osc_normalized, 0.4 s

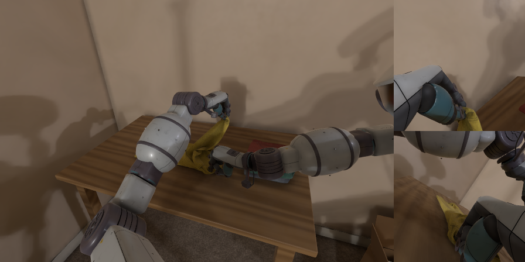R 757 18 16, 47 28 -84, 72 43 55, 0, tips 30 54 100, 26 60 154, 8 54 93. L 909 -99 176, 32 -44 -84, -49 68 -54, 0, tips 21 -50 154, 30 -68 156, 6 -63 155. Base. Camera 139 238 551, 85 -23 -48, -29 -96 -5

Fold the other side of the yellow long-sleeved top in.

[0.003, -0.005, 0.008, 0.000, 0.000, 0.000, 1.00, 0.000, 0.000, 0.000, 0.000, 0.001, 0.006, 0.000, 0.000, 0.000, 0.018, 0.007, 0.002, -0.001, 0.006, 0.007, 1.00, 0.000, 0.000, 0.000, 0.000, 0.000, 0.000, 0.000, 0.000, 0.000, 0.000, 0.000, 0.000]
